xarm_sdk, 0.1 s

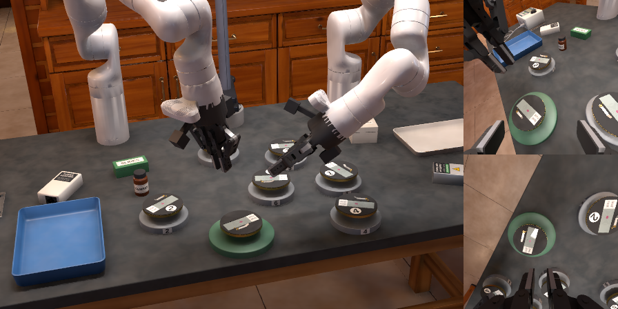R 577 -47 192, -10 18 -98, -76 -65 -5, 16. L 556 75 155, -9 -76 -64, -90 34 -27, 85. Camera 1686 -90 793, -88 5 -47, 8 100 -4
right.set_servo_cartesian([577.3, -47.2, 191.7, -177.2, 11.7, -48.5])
right.set_gripper_position(155)
left.set_servo_cartesian([556.2, 75.1, 155.4, -157.4, -45.8, -127.2])
left.set_gripper_position(850)

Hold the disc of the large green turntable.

right.set_servo_cartesian([591.3, -33.3, 166.7, -177.7, 13.4, -54.1])
left.set_servo_cartesian([572.8, 67.8, 128.4, -161.2, -53.6, -119.8])
